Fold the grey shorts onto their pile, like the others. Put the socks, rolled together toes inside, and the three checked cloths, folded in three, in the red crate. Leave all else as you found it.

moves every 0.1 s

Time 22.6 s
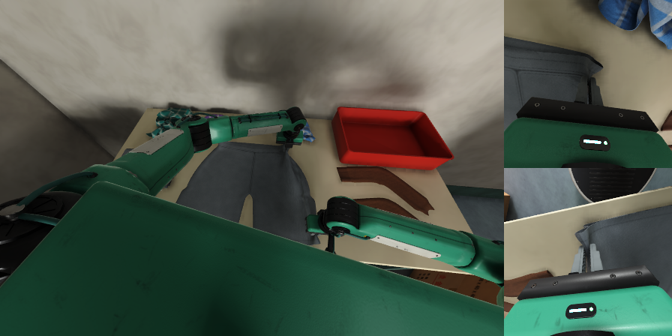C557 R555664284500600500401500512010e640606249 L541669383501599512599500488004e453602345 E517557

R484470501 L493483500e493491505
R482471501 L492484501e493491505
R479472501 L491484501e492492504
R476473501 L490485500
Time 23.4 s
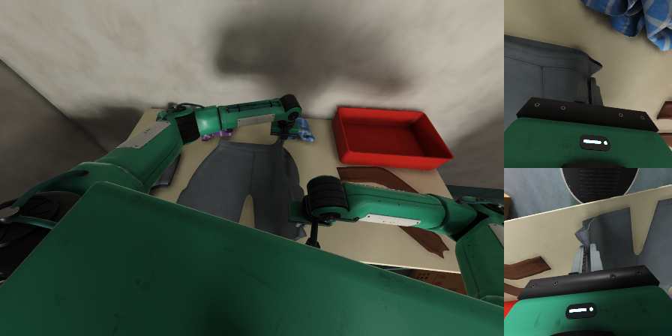C558 R536642286501600500401500512010e626603276 L534657384501599512599500488004e444597349 E517557

R474484501e480470539 L489492500
R481489500e486481525 L492495500
R488493500e492493512 L495496499
R495496499e497498504
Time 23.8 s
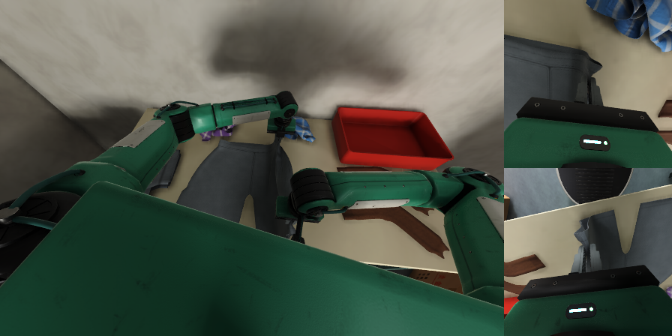C558 R528636287501600500401501512010e619595288 L530655384501599512599500488004e441596349 E517557

R498498499
hold
hold
hold
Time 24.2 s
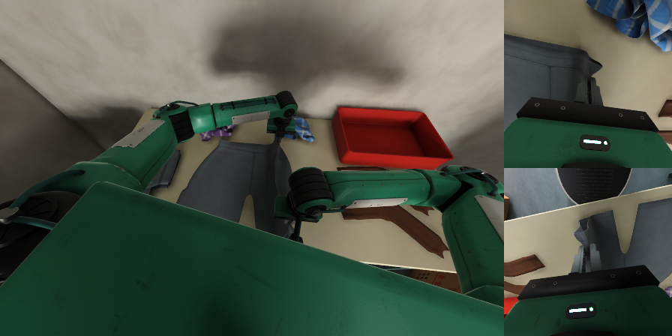C558 R528636287500600500401500512010e618594289 L530655384501599512599500488004e441596349 E517557

hold
hold
R501500498
hold
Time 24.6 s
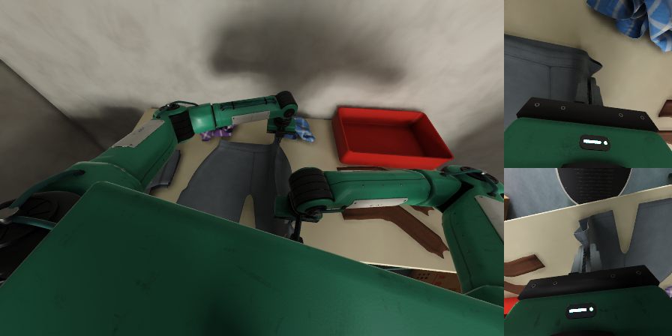C558 R528636287500600500401500512010e618595289 L530655384501599512599500488004e441596349 E517557

hold
R499499499
hold
hold
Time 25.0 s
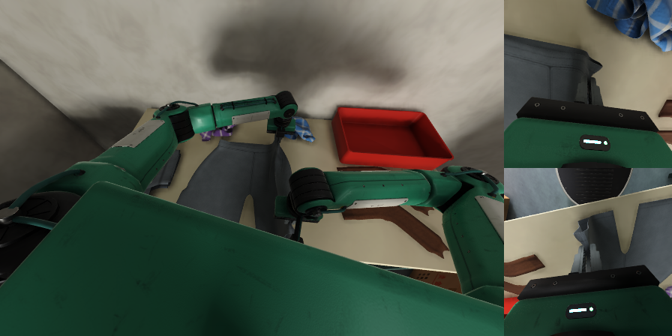C558 R528636287500600500401500512010e618595289 L530655384501599512599500488004e441596349 E517557

B499505500
B497516500
B494530500
B492543500
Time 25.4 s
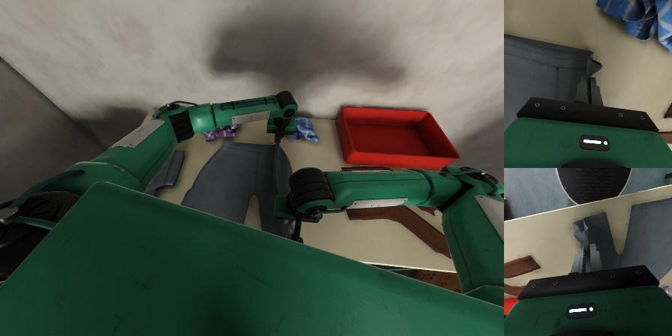C557 R527636287500600500401500512010e619595289 L529655384501599512599501488004e441596349 E517557

B490552500
B489557500
B489558500
L502499499 B490556500
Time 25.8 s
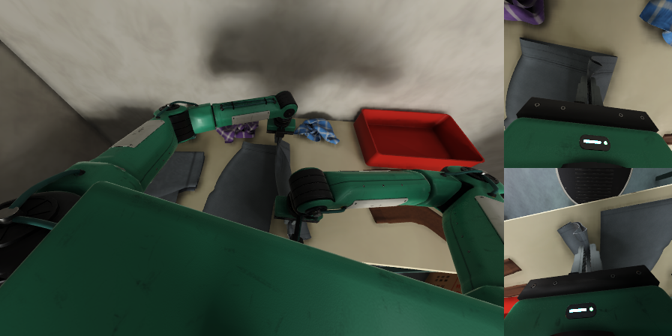C558 R528636287501600500401501512010e619595289 L530655384501599512599500488004e441596349 E517557

B491549500
B492539500
B495527500
B498513500
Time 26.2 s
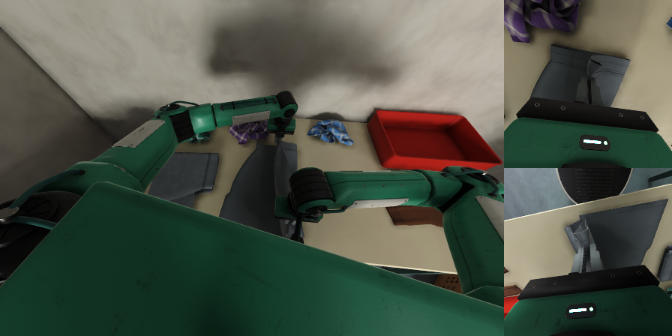C558 R529636287501600500401501512010e621595289 L531655384502599512599500488004e444596349 E517557

hold
hold
hold
hold
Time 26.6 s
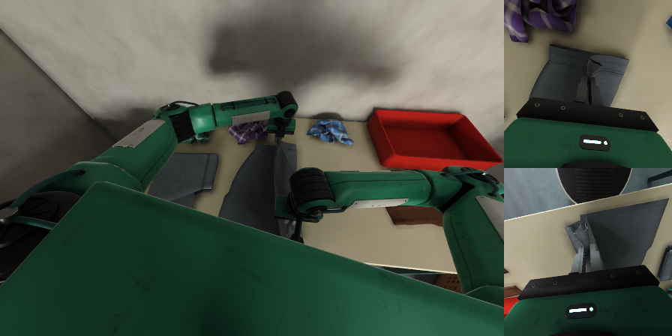C558 R528636287500600500401500512010e618595289 L530655385501599512599501488004e440596349 E517557

hold
hold
hold
hold
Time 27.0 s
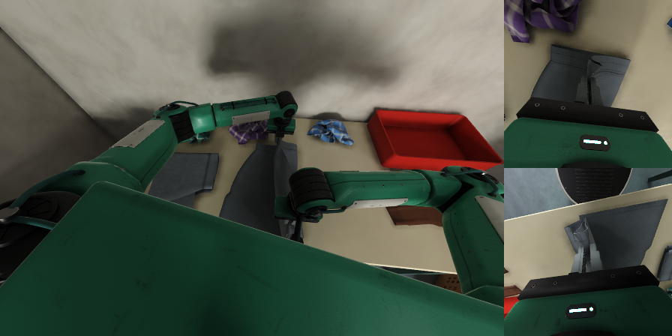C558 R528636287500600500401501512010e619595289 L530655385501599512599500488004e441596349 E517557

hold
hold
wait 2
R496500499 L499499499
R492501499 L497499499
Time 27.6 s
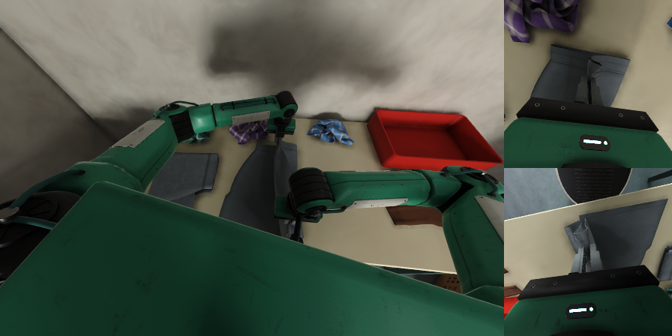C558 R527636287500600500401500512010e618595289 L530655385501599512599500488004e441596349 E517557

R485503500 L495500499
R479505501 L493501500
R474507501e476503515 L492503500
R471509501e474493520 L491503500
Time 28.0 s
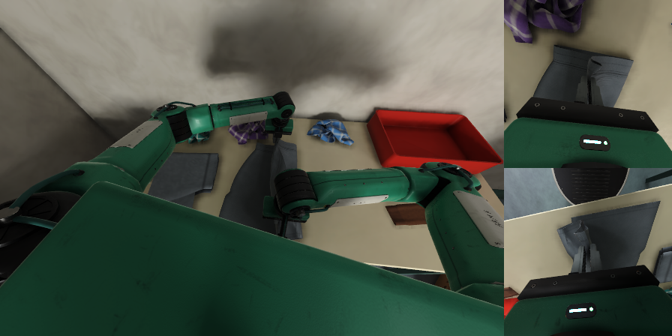C558 R519639288501600500401501512010e609597295 L528656385501599512599500488004e439596349 E517557

R471511502e473496517 L491503500
R472511502e474503512 L492504500
R473512501 L493505499
R473513501 L493505499
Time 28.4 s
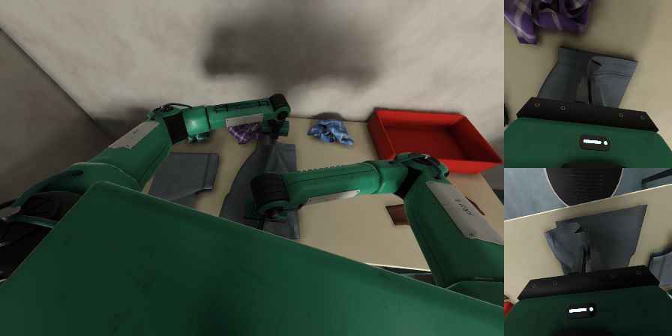C558 R507644289501600500401501512010e597597301 L524658385501599512599500488004e436597348 E517557

R474514501 L493505499
R474514501 L493505500
R475514501 L493506500
R476515501 L494506500
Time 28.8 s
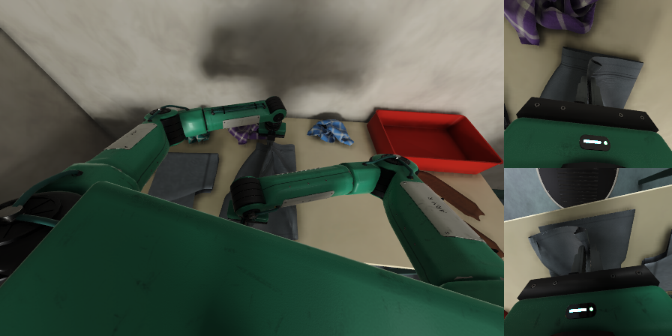C558 R496651290501600500401501512010e586601304 L521661385501599512599500488004e433599348 E517557

R477517501 L495507500
R478518501 L495507499
R479519501 L495508499
R480521500e483513496 L496509499
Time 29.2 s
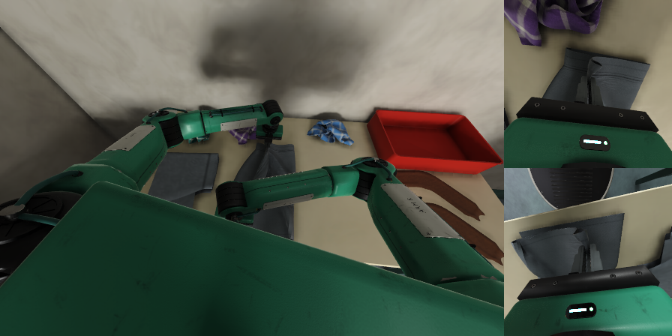C558 R486659291501600500401501512010e577605304 L519665386501599512599500488004e432600347 E517557

R482520500e485513495 L496509499
R485517500 L497507499
R490512500 L498504500
R494506499 L499503500
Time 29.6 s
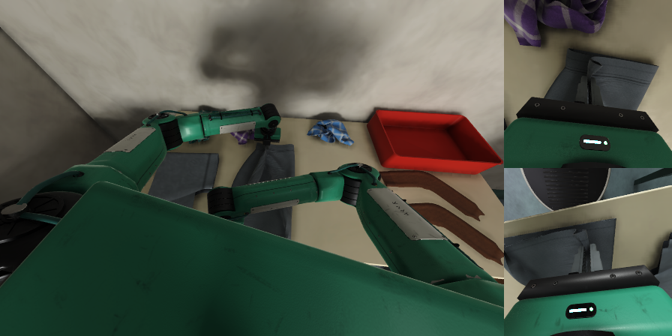C558 R480667292501600500401501512010e571610302 L518668386501599512599500488004e431602346 E517557

R497502499
hold
hold
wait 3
L502498499
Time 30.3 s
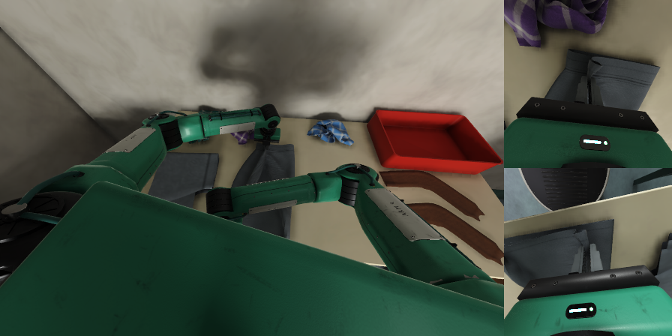C558 R479668292501600500401501512010e570610302 L518669386501599512599500488004e431602346 E517557

hold
hold
hold
R498504498 L498502499
